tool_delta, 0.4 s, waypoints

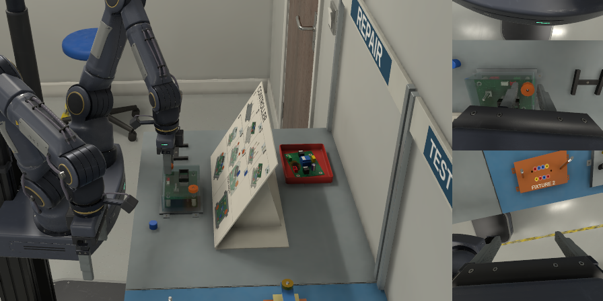R -270 937 1019, 0 100 0, -7 0 -100, 110. L -163 1079 1547, 0 100 0, 4 0 100, 38. Base. Camera 2002, 0 55 83, 100 0 0

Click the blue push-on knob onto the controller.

R500500500 L501492473500500478495 B500500500
